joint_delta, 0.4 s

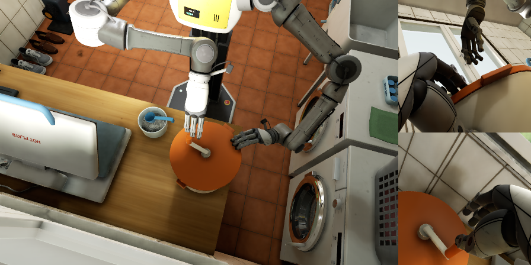R joints 98 28 -81 114 55 -89 104, 593 114 355, 10 1 -99, 99 9 10, 37, tips 19 54 132, 27 110 133, 7 103 141, -12 92 134. L joints 41 71 -80 83 -128 -69 -157, 573 268 184, 59 -77 -26, -15 22 -97, 57, tips 13 -15 134, 25 -88 135, 7 -88 136, -12 -87 131. Torso joints 861. Camera 947 189 1117, -38 -8 -92, -27 96 3

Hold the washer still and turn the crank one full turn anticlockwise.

R500499500496501502497504t510547473i502541475m498560472r493560476 L502496493495496515506485t500501499i499522497m499520496r500511499 T499
